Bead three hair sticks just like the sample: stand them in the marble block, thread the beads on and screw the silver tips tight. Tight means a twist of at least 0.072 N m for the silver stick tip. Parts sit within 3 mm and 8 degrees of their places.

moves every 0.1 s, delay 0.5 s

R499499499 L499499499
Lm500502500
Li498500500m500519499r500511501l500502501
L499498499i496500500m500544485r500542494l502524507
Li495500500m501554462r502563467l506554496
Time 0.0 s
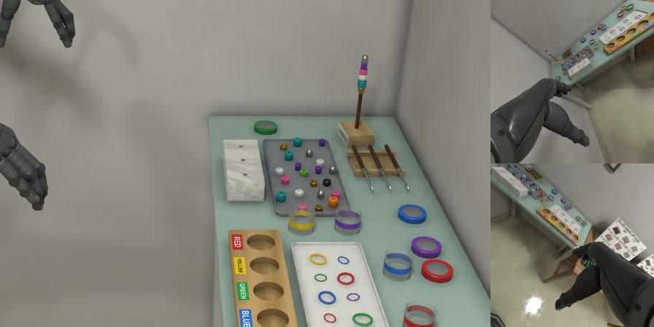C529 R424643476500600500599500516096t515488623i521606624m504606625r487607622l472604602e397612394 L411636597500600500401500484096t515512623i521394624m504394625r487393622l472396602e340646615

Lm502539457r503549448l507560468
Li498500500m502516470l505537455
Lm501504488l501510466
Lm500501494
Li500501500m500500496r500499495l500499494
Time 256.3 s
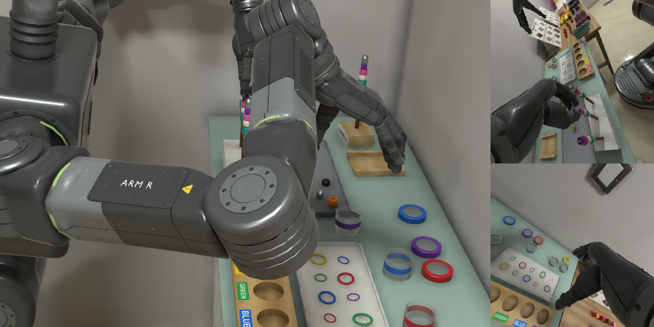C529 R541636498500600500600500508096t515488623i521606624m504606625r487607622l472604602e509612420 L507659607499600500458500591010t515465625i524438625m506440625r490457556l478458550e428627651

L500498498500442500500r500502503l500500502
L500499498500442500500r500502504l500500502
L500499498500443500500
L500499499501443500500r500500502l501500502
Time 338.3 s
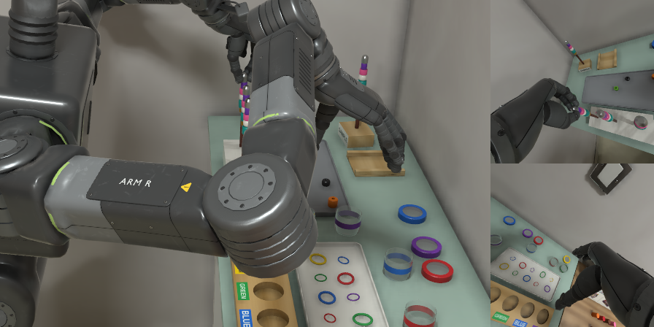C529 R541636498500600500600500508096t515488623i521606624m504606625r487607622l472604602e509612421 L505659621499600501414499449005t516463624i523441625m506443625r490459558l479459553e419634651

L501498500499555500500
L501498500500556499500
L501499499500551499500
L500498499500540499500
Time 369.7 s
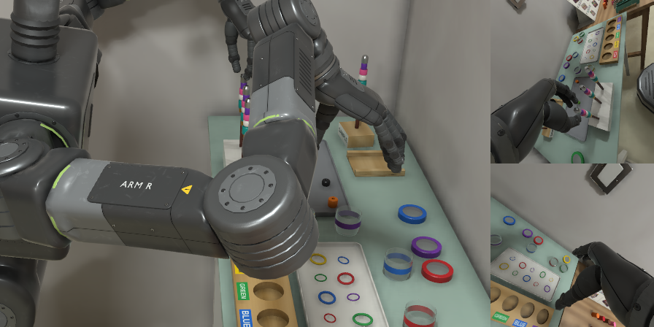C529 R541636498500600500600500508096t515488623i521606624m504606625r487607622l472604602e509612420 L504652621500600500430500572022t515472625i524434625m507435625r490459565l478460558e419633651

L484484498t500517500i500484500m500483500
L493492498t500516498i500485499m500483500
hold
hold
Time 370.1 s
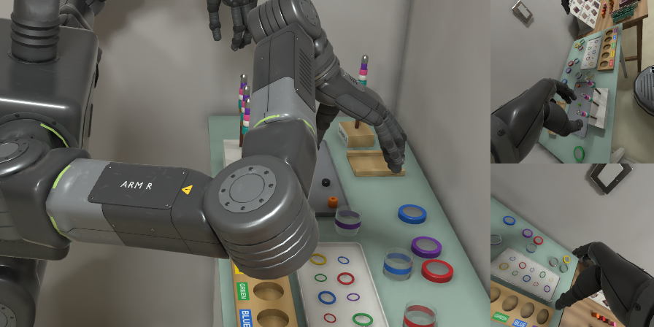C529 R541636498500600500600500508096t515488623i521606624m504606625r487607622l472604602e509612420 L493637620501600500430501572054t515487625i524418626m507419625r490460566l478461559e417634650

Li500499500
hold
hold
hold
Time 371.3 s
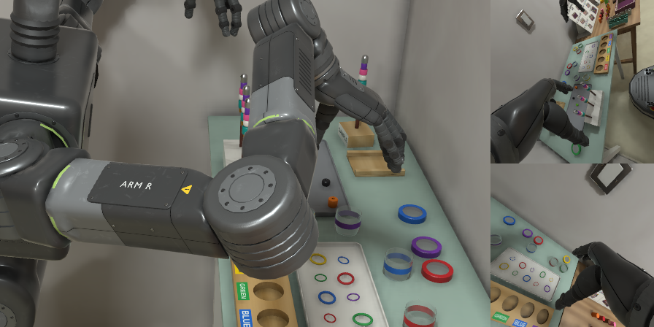C529 R541636498500600500600500508096t515488623i521606624m504606625r487607622l472604602e509612420 L488631620500600500430500572096t515512623i524395625m507393626r490460566l478461559e417634650

hold
hold
hold
hold
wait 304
done
